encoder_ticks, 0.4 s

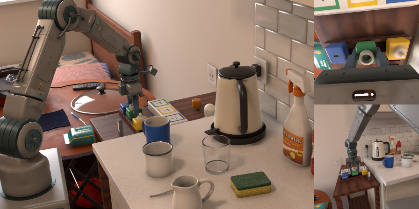R joints -46 34 -7 98 5 47 30, 459 351 39, 1 1 -100, 12 -99 -1, 45. Torso joints 506. Camera 166 -1399 814, 20 90 -39, 97 -24 -7
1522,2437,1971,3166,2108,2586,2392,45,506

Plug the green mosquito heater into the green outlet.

1535,2497,1971,2955,2105,2736,2397,35,506
